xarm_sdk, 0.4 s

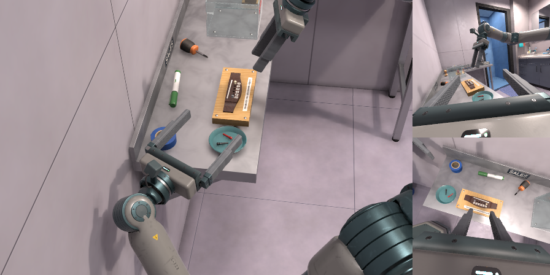R 704 108 127, 20 41 -89, 90 -43 0, 50. L 541 317 124, 47 -88 8, -88 -47 0, 128. Camera -264 670 1014, 64 -27 -72, -43 -90 -4
right.set_servo_cartesian([703.7, 108.4, 126.5, -180.0, -27.3, 64.4])
right.set_gripper_position(332)
left.set_servo_cartesian([541.0, 317.3, 124.1, -2.2, -85.2, 120.5])
left.set_gripper_position(850)

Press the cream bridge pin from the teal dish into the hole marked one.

right.set_servo_cartesian([702.8, 107.5, 127.7, -179.8, -27.1, 64.4])
left.set_servo_cartesian([541.0, 317.2, 124.1, -2.2, -85.2, 120.4])
